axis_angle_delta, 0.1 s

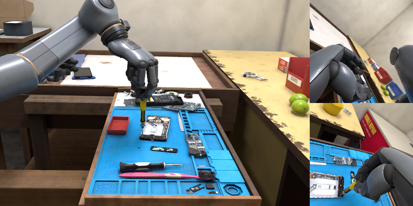R 699 -132 125, 5 -6 -100, 53 -84 8, 4, tips 17 35 123, 24 56 124, 6 54 124, -14 43 56. L 549 22 160, 89 -45 -2, -45 -89 -5, 43, tips 17 -17 124, 26 -76 125, 6 -76 125, -13 -40 67. Camera 451 -746 353, 39 85 -36, 91 -40 3

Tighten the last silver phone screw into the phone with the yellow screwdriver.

right position: 0.0 0.0 -0.1; rotation: 0.13 0.97 0.22 0.1; gripper: 0.0; thumb: 0.1 1.0 -0.3; index: 0.0 -0.8 -0.3; middle: 0.0 -0.5 -0.3; ring: 0.0 0.0 0.0
left position: 0.0 0.0 0.0; thumb: 0.0 0.0 0.0; index: 0.0 0.0 0.0; middle: 0.0 0.0 0.0; ring: 0.0 0.0 0.0
